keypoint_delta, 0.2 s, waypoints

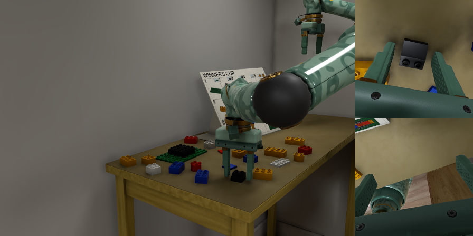R 583 0 1429, 0 100 0, 76 0 65, 110. L 156 316 816, 1 100 0, -86 1 52, 51. Base. Camera 1134, 0 19 98, 100 2 0

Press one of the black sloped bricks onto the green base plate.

R500500500 L501501500534498480465500522
